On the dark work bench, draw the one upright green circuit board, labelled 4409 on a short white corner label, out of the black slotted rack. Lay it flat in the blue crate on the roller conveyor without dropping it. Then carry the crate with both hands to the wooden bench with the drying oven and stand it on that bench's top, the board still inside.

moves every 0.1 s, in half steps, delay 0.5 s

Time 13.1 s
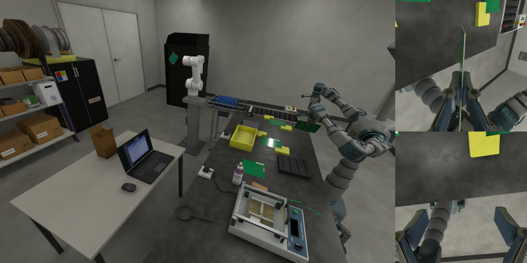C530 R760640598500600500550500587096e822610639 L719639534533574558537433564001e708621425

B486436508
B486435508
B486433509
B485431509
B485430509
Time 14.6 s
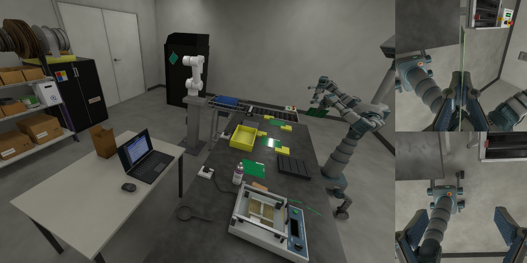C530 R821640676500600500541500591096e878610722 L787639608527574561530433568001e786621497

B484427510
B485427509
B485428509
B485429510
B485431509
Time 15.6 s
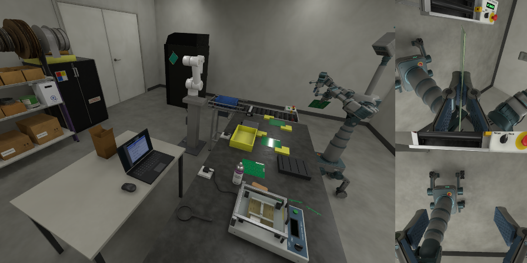C530 R862640738500600500534500594096e915609787 L833639667523574563525433570001e840621557

B487442508
B488444507
B489446507
B489449507
B489452506
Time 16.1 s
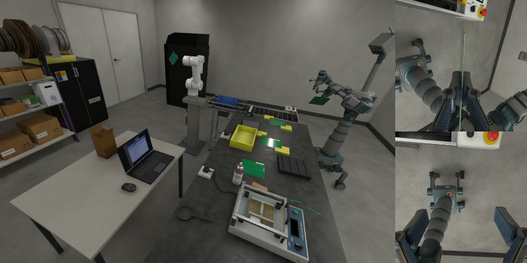C530 R878640766500600500531500595096e930609818 L852639695521574564523433570001e863621585

B490454506
B491457506
B492461505
B492464504
B493467504
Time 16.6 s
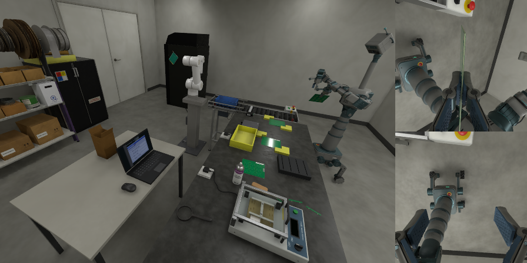C530 R891640790500600500528500596096e942609844 L867639718519574564521433571001e881621609

B494470504
B494473504
B495477503
B496481503
B497484502
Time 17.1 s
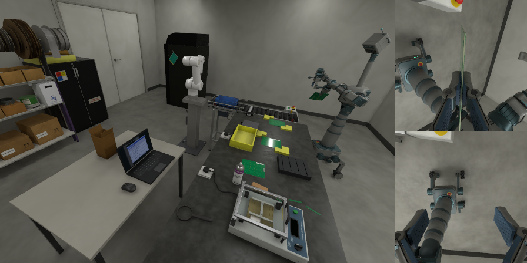C530 R901640809500600500527500596096e950609863 L878639736518574565520433572001e894621627

B497487501
B498491501
B499495501
hold
B500497502
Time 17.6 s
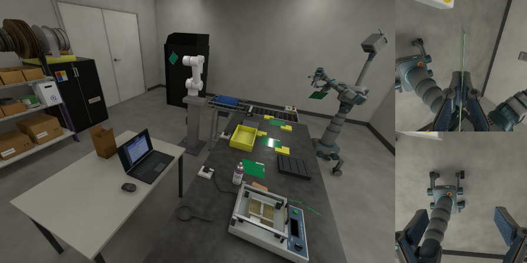C530 R906640819499600500525500597096e955609875 L884639746517574565519433572001e902621639

B500494505
B501489508
B502484511
B503478514
B503475517
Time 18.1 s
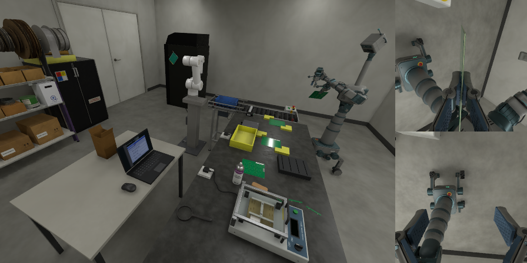C530 R907640822500600500525500597096e956609879 L885639749517574565519433572001e905621642

B504471520
B504467523
B505463526
B505460529
B506456531
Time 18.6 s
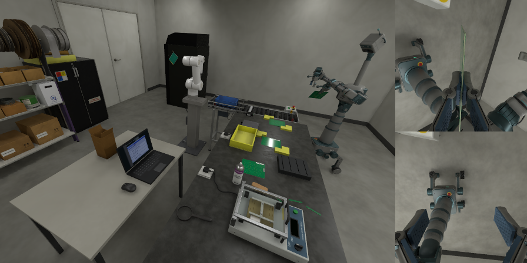C530 R905640826500600500521500598096e954610885 L886639752514574566516433572001e909621647

B507453533
B507449536
B507446538
B508442540
B509440542
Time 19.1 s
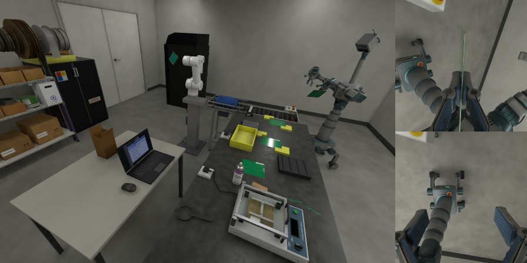C530 R901640837500600500512500599096e944610900 L889639762508574567509433574001e921621658

B510437544
B510435545
B510433547
B510432548
B511430549
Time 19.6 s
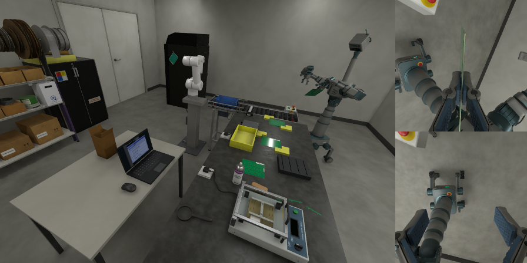C530 R892640853500600500497500600096e926610920 L891639776498574567498433574001e937621678

B511428550
B511427551
B511426552
B512425552
B512425552
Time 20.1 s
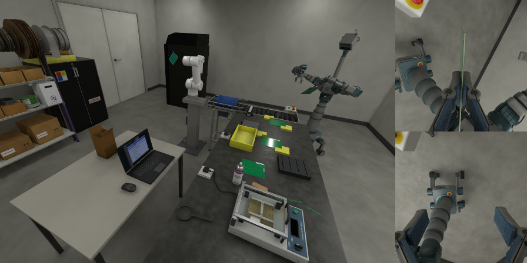C530 R878640870500600500480500598096e900610942 L890639795486574566485433573001e953621705

B512426553
B512426552
B511426552
B511427551
B511428551
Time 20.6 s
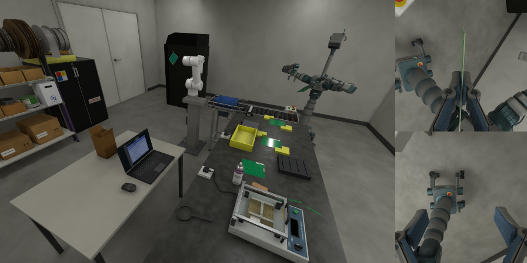C530 R859640886500600500461500592096e867610961 L886639815474574562471433568001e964621739

B511429550
B511430549
B510432547
B510434546
B510437544
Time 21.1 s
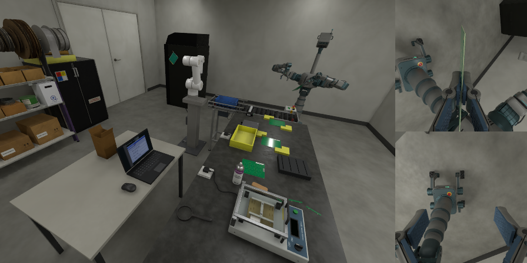C530 R837640898500600500444500583096e830609973 L877639834462574556459433561001e970621774

B509439543
B508442541
B508444539
B508448536
B507451534
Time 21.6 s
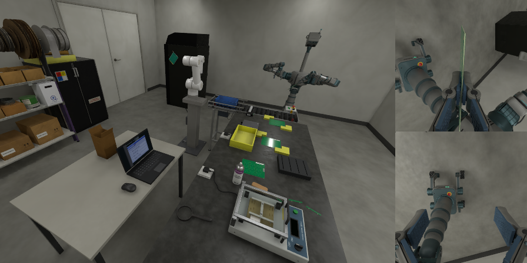C530 R815640906500600500430500571096e794609977 L866639849453574548448433553001e968621808

B506454532
B505458530
B505462527
B505466524
B504469521
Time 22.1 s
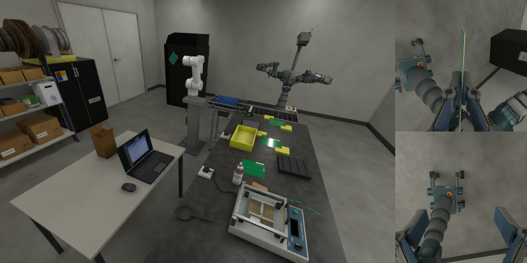C530 R796640908500600500420500560096e765609976 L855639860446574540441433545001e962621835

B503474518
B503478515
B502482513
B501486510
B501491506
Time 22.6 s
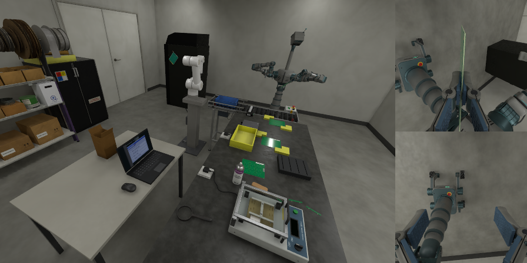C530 R783640909500600500414500551096e744609972 L847639867442574534436433538001e955621854

hold
hold
hold
hold
hold
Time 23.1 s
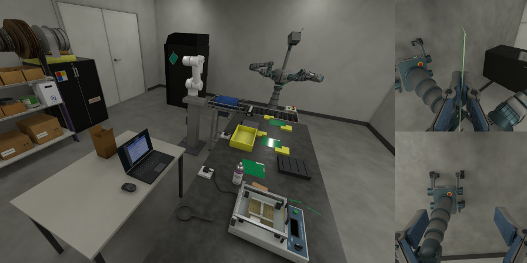C530 R777640908500600500412500547096e733609970 L842639870441574532435433535001e951621863

hold
hold
hold
hold
hold
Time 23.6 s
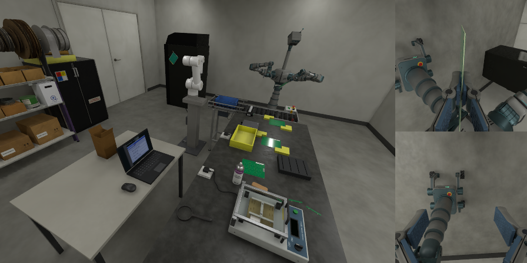C530 R777640908500600500412500547096e733609969 L843639869441574532435433535001e951621864

B501499500
B504495500
B507489501
B511483501
B515478501
B518473502
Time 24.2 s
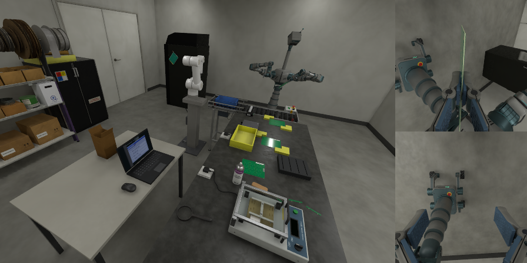C530 R777640908500600500412500547096e732609970 L843639870441574532435433535001e951621864

B521468503
B525464503
B528460502
B530457502
B533453503
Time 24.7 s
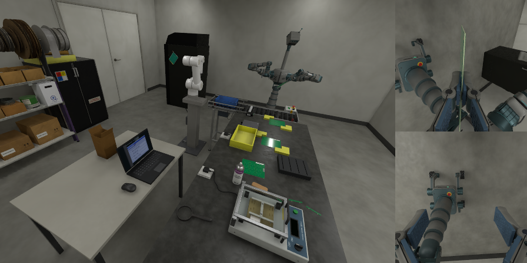C530 R768640906499600500412500547096e724610969 L834639868440574531435433535001e942621862

B535449504
B537446504
B539444504
B540442504
B540441503
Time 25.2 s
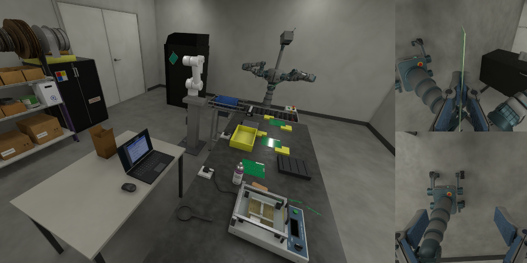C530 R742640903500600500411500546096e700610965 L809639865440574531434433534001e919621861

B541440503
B542440504
B542440504
B541441504
B540442504
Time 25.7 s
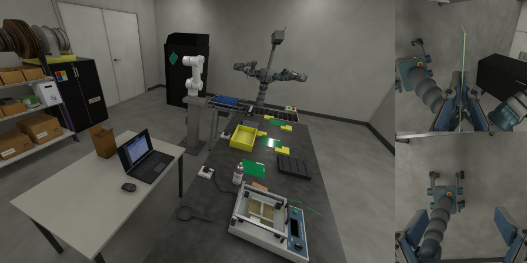C530 R707640897500600500410500545096e664610959 L774639860440574530434433533001e885621858

B539444504
B537445504
B536448503
B534451503
B531454503
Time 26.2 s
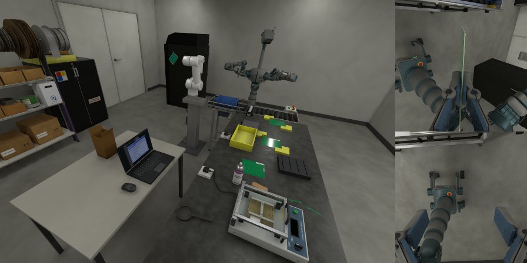C530 R669640890500600500410500543096e625610951 L736639854440574529433433532001e848621853

B528458503
B526463502
B523467502
B520471502
B516476502
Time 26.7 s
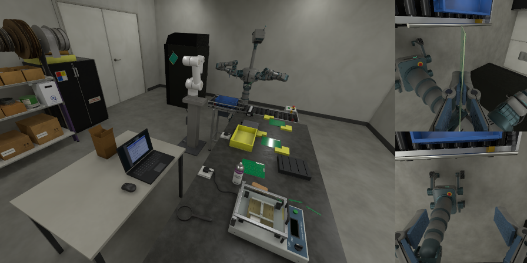C530 R635640884500600500409500542096e591609943 L703639849439574528433433531001e814621849

B513482501
B509487501
B505492501
hold
hold
